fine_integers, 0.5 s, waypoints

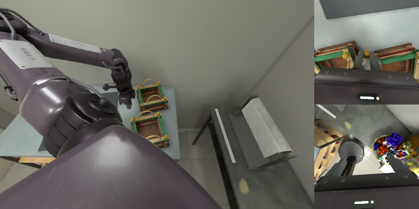R 380 -342 415, 0 0 -100, 0 -100 0, 110. L 257 491 136, 0 0 -100, 69 72 0, 17. Base. Head 50 52. Camera 101 59 695, 39 47 -79, 77 -64 0
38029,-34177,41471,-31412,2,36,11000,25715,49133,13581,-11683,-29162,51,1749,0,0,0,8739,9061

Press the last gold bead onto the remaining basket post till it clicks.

38077,-34161,41456,-31409,4,51,11000,33829,48196,12481,-11683,-29170,19,22,-2,-4,-3,8718,9064
